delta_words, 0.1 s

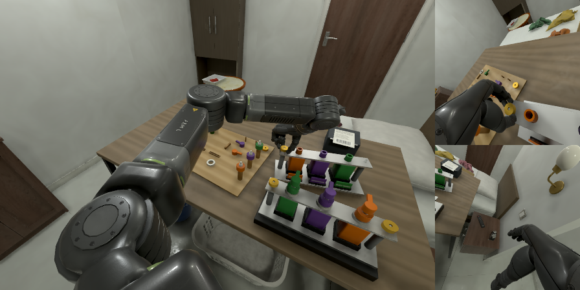R 483 210 -149, -1 100 0, 81 0 59, 96, tips 15 -12 123, 21 106 124, 4 106 125, -13 107 122, -28 104 102. L 234 431 520, 0 100 0, 43 0 -90, 22, tips 15 -26 125, 24 -63 126, 6 -64 126, -10 -40 66, -22 -40 59. Base. Head 54 37. Camera 1399, -2 62 78, 100 3 0

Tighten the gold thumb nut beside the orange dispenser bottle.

R left 2 up 1 tipaway 0t500500500 L left 1 down 1 near 1 cw 27 close 16t500492498i500502499m500503498r500500497l501500498
